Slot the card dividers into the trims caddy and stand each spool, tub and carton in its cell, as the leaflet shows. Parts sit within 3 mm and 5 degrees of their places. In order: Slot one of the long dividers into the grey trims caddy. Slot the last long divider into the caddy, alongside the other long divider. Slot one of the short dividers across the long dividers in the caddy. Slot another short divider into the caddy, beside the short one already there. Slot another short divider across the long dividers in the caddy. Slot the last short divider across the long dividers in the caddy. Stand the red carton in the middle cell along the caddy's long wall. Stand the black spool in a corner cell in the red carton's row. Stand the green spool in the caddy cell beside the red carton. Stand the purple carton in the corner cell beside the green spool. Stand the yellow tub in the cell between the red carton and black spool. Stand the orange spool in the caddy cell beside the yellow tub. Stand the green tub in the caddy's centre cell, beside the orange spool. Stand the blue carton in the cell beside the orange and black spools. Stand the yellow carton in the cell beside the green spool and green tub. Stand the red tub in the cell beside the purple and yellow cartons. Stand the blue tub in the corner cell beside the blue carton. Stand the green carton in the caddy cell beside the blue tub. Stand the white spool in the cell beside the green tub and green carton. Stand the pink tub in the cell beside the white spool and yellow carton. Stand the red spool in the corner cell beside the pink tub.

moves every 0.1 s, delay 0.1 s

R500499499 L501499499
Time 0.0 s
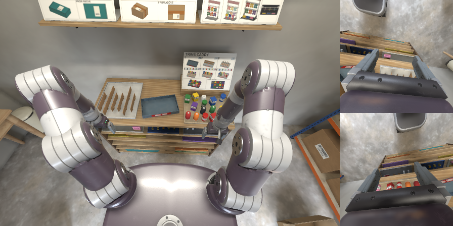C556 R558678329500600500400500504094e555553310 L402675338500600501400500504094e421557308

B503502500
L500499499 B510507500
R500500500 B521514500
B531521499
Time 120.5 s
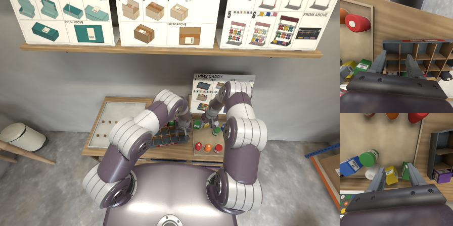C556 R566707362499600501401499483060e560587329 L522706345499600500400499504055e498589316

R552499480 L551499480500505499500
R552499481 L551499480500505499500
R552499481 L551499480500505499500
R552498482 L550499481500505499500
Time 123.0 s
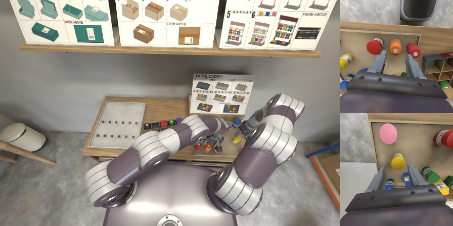C556 R617707344500600500401501483060e592590315 L562706330500600500401500517055e516604302

R495518498499499500500 L499519498
R497520498 L500521499
R498519499500500500500 L500519498
R499515499 L500515498500500499500
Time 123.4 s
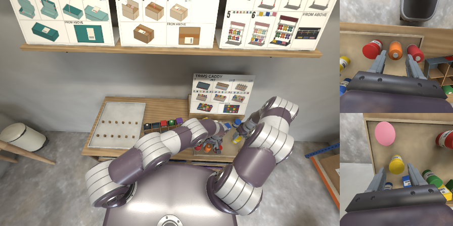C556 R616715343500600499402500482060e592598316 L562714330499600500401499517055e517612302

R499508499 L499508498
hold
hold
R499499499500500500473 L499499499500500500476
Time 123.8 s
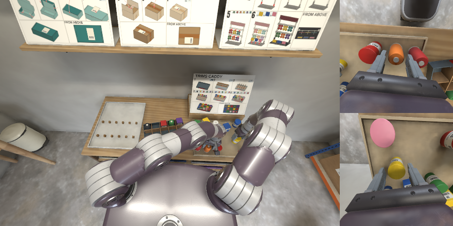C556 R616718343500600499402500483060e592600317 L562717329500600500401500517055e517614302

R499499499
hold
R499499499
hold
hold
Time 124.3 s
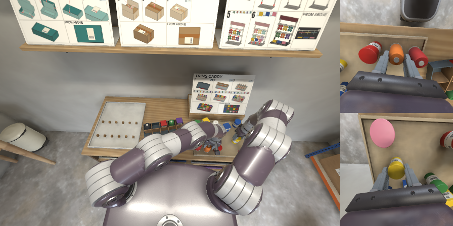C556 R616718343500600499402500483043e593600317 L562717330500600500401500517042e517614302

R499493499 L499494499
R499485499 L499486499
R499472499 L499473499
R498462499 L498464499
R498458499 L499459499
